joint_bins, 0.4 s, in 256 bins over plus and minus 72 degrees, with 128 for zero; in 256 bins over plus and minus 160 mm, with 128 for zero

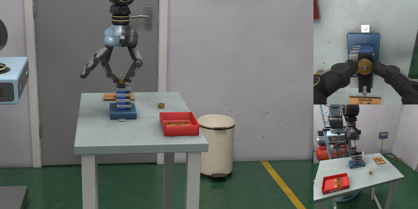R joints 7 12 18 134 -6 35 -160, 494 70 144, 0 0 -100, -100 8 0, 22, tips 0 -25 176, 30 123 158, 0 20 178, -30 122 159. Torso joints 500. Camera 361 -1657 533, 14 95 -27, 99 -14 1

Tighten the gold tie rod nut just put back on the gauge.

120 128 119 128 131 128 180 10 128 131 127 128 122 132 128 124 127 128 121 133 128
